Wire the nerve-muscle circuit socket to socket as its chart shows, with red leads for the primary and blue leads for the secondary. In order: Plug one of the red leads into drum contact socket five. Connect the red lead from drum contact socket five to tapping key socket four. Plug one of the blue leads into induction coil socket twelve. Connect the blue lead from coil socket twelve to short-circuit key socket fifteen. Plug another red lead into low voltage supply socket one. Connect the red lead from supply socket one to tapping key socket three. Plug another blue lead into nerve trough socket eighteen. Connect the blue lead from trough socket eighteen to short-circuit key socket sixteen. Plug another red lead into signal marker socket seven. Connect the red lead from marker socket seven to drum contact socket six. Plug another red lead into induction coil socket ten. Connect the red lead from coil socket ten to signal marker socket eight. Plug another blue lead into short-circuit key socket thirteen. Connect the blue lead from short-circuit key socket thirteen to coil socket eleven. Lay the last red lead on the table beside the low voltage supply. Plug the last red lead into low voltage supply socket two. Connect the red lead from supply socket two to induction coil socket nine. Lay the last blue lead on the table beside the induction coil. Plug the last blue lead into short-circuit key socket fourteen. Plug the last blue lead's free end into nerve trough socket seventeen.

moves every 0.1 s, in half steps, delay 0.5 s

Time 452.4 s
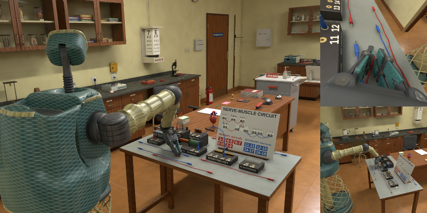C514 R523696706535558427410500457011e514584657

R500456500
R499444504503502503500
R497440509509504505500
R495440515516506508500e526450473
R494444519522508510500
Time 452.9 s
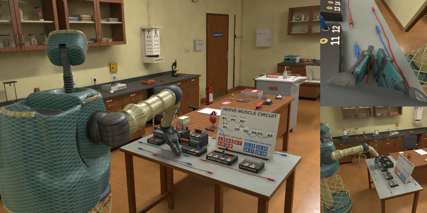C514 R523694706535559427410500457011e515583657

R494446523526510511500
R492448529530512512500
R489454532532514513500
R488458534532514511500e535468459
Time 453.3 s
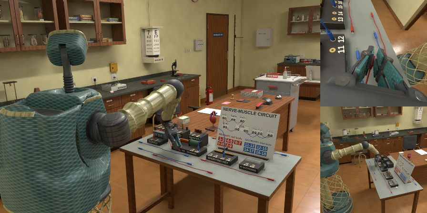C514 R523682707532563429409500458011e517574654

R482464540532516511500
R478470547532516511500
R476476553533516509500
R473480554533518507500
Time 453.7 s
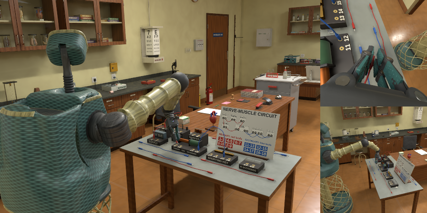C514 R521671713522579442406501466011e523563646

R471484554532518506500e513494486
R471484556532518505500
R470484557530520504500
R469482559531522502500
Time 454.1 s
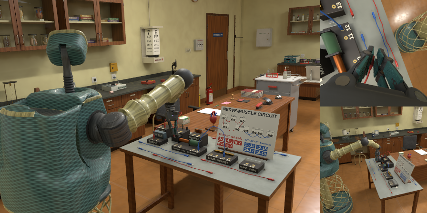C514 R517663722510592461403500477011e529557639

R467482561532522500500
R466482562532522500500e491486503
R466484562530524499500e485488508
R466484562528524497500e474484514
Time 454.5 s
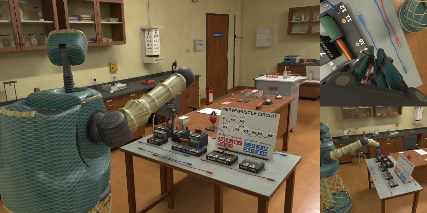C514 R511660735502598483400501491011e531554636

R464484564527524496500
R464482564525526496500
R464482564523526493500
R466484564522528491500e435476535
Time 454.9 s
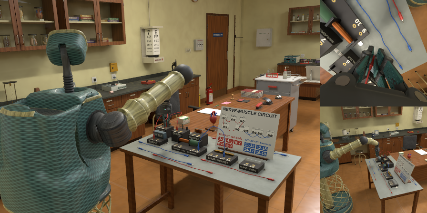C514 R504656748501600505400500508011e528551637

R464484568522530491500e428482539
R464486570522530491500
R470494570518530489500
R477502568516530489500
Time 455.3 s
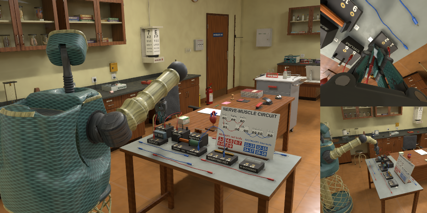C514 R497652762506597523404500527011e521547641

R487516570516530489500
R495524570515532488500e418548555
R500530570513532487500
R501536566512530489500
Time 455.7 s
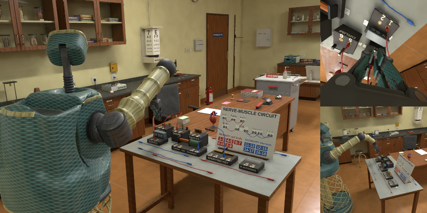C514 R490648777519592535412500547011e506543650

R502540556510524491500
R506542544507518492500
R509542528504510493500
R510540514
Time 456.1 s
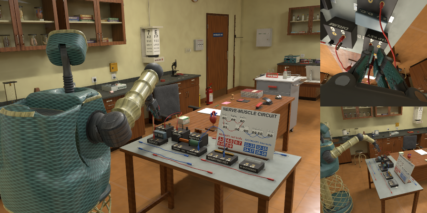C514 R488652792534586538425500567011e488549661

R506528506
R503516503
R502508501
hold
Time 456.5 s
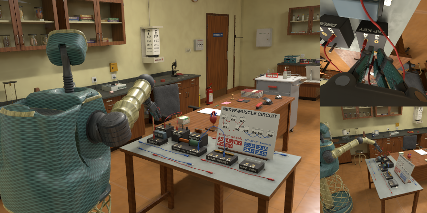C514 R489660804545582536437500578011e474567670

hold
hold
R498508499
R497520501503502499500
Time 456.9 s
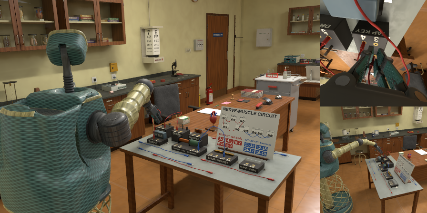C514 R490665805546581536437500578011e472574672

R497528501e501522504
R497530501
R500524500
R500516500
R498510499
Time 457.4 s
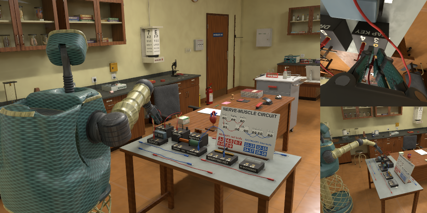C514 R490667805546581537438500578011e472574673

R498508499
hold
hold
hold
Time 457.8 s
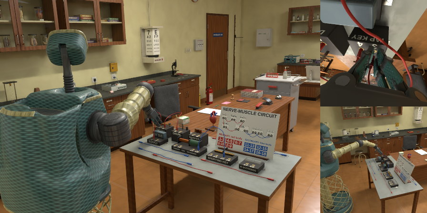C514 R490672805547580537438500578011e472579673

R501500498497500503500
R501500498493500508500
R501502498490500511500
R501502498489500513500
R501502498489500515500
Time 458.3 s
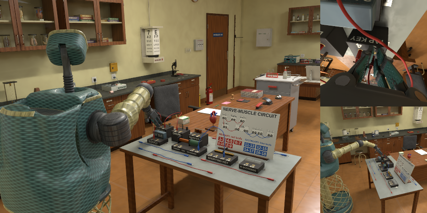C514 R490674805547580537438500578011e471580674

R501504498486500516500
R501504498486500516500
R501504498486500516500
R502504501486500516500
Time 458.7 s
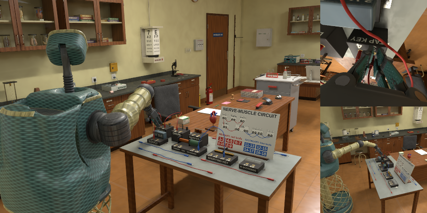C514 R490673805543584534438500578011e473582674

R501504498489500515500
R501506496493500508500
R502508494494500504500e454560504
R501514496e469542498
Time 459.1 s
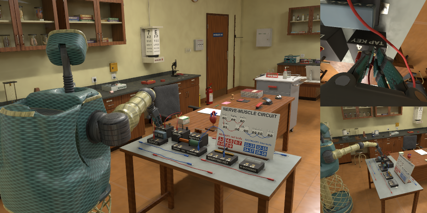C514 R490673806533590527438500578011e473589674

R499520496498502499500e499510496
R502524494
R502524494497500501500
R502524494497500501500
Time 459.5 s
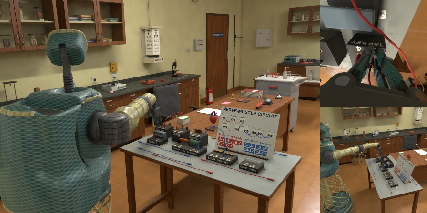C514 R490673806524595520437499578011e467602675

hold
hold
hold
R502502494
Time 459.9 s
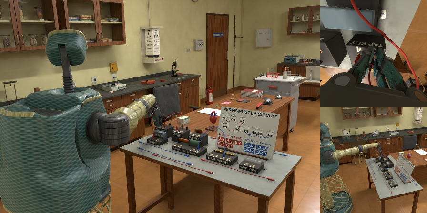C514 R489674806524595520438499578011e464606676

R500492494
R500490494
hold
hold
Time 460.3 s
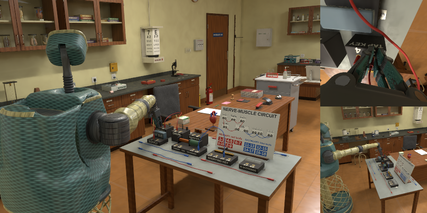C514 R489675806524595520437499578011e465606675

hold
R501492496499502497511
hold
hold
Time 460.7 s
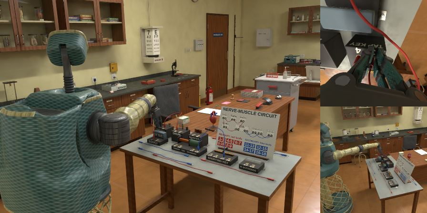C514 R489675806523595520437499578011e467603675

hold
R500500500500500500500
R496494499
R493482496
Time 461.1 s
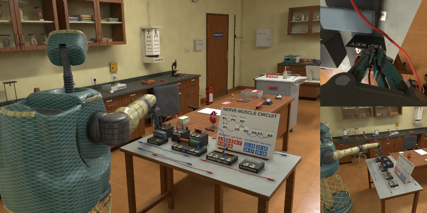C514 R489675806523595519437499578012e466604675

R487464489
R480448483e551412486
R475430479
R475420481
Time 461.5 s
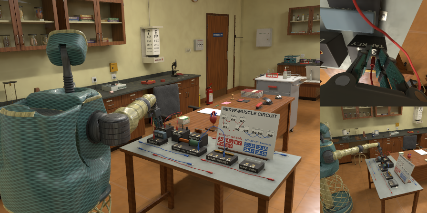C514 R490674805524595519438500578022e466603675

R473416480
R470418475
R467434466
R460454457e524426472
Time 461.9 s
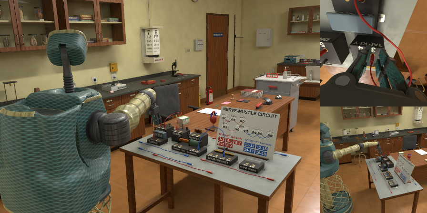C514 R487667803524595519438500578022e474589674

R451478445
R442494434
R440500429500498500500
R438500426e508436471
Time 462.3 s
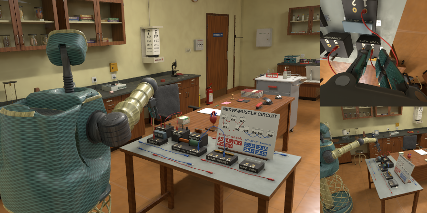C514 R481650798524595519438500578022e479570670

R440502429e504448476
R446504435e499454478
R458504450
R471502467
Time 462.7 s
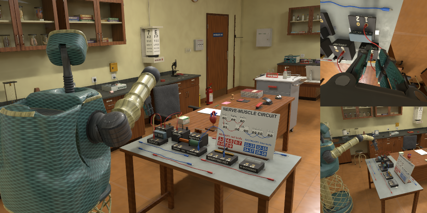C514 R471644787524595519438500579022e483552664

R484500484
hold
hold
hold
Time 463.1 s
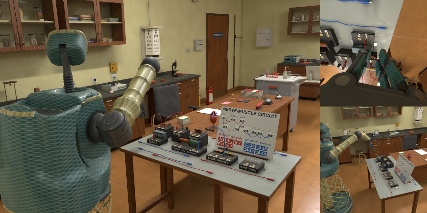C514 R458645771525595520437500578022e483539658

hold
hold
hold
hold
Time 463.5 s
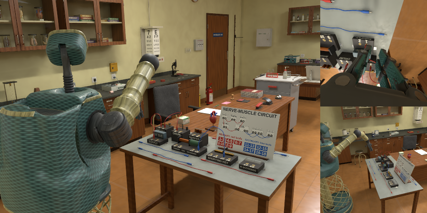C514 R455645767524595520438500578022e482536656

B500500497
B500500485
R500500500 B500500468
R505498497 B500500453
R506498496 B500500443
R503498497 B500500441
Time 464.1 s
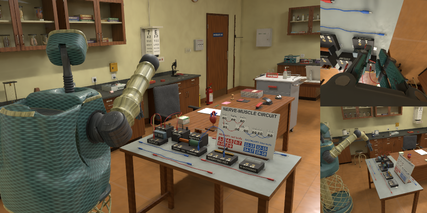C514 R455645767524595519438500578022e482536656

R500500500 B500500446
B500500456
B500500473
R495500503
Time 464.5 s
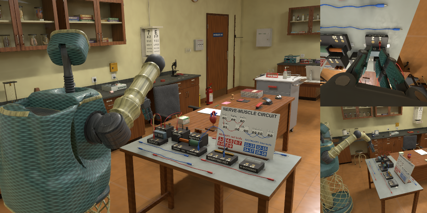C514 R478645758526595517447500585022e491536648

R492500504
hold
hold
hold
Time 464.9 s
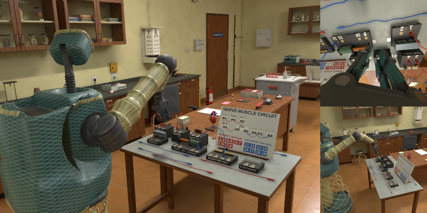C514 R507645742528595513460500591022e505536630

R501502496500496500500
R501504492499490502500
R506508481499482504500
R511510472496474505500
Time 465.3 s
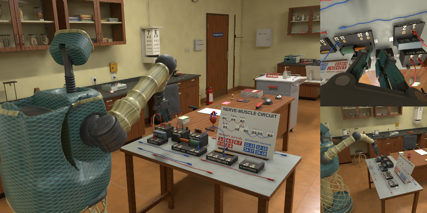C514 R507645742528595512460500592022e505536628

R515512467496470507500
R516516465496468507500e557512462
R517516463494464506500e560518461
R518516464493464508500e557522462
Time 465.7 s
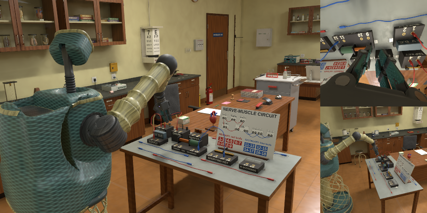C514 R508646741527595514455500589022e507536627

R521516463491464508500e555524464
R519518462491464508500e552528465
R519518462489464507500e547528467
R521518463489464507500e543530472
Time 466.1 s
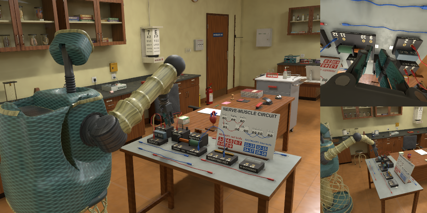C514 R511649733519597516436500577022e517537620

R520518465487464506500e538530475
R518518464487466506500e532530479
R518518466488468504500e527528484
R520518467486468504500e521524488
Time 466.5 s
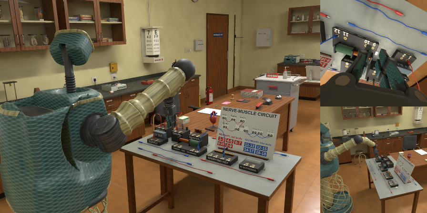C514 R515653725509599513417500556022e528542612

R520518467484466503500e517524493
R518520466483466501500e513524498
R518520466481468500500
R518518466481468500500
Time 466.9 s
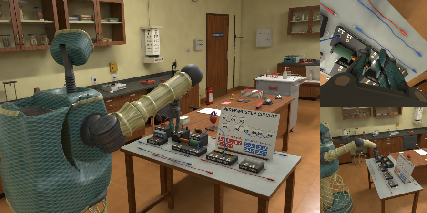C514 R519657717502600506405500532022e537548607

R518520466481468500500
R518520466480468497500
R518520466479468495500e494512513
R518520466479468495500e492512516
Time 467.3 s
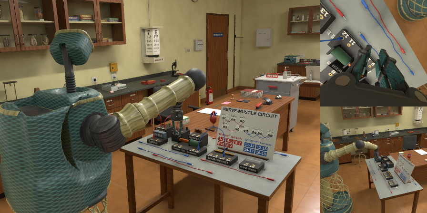C514 R523661710500600494400500506022e541553604

R515520467477470492500e489510520
R513520468478472490500
R513522468478472490500
R513522467477472488500
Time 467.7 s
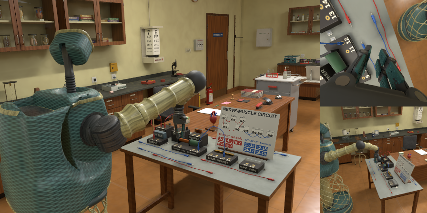C514 R528665702504598480402500482022e541556606

R512524466477474486500
R512524466476474483500
R510524465476476483500e476504528
R510524465477476482506e476506528
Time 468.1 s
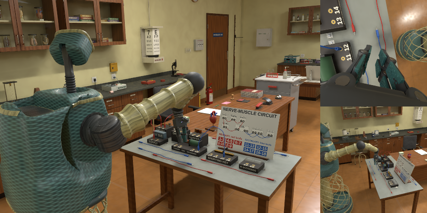C514 R531670695515593466408500460022e539558609

R510524465477476480500e472506533
R508524465478478478514
R505528468480482478500
R506532470481484481500
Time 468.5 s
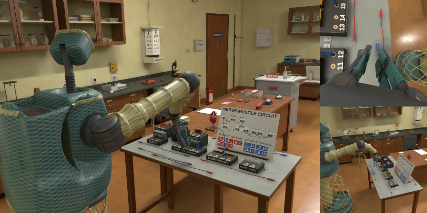C514 R534675687532583455419500442022e535558615

R508534477486488487500
R506534483491492490500e490524518
R504528489e499522508
R502520494e501514504
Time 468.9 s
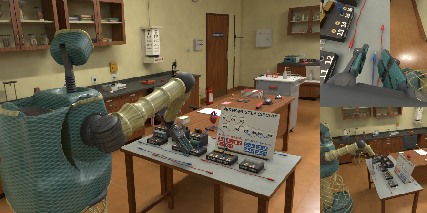C514 R537681679552569449430500429036e529559621

R500508500e499506502
Re499504502
hold
hold
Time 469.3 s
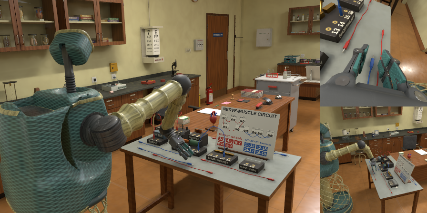C514 R538688674562559448435500424036e525563627

R499506496500500500491
R501512492500500500482
R501518490
R501520492
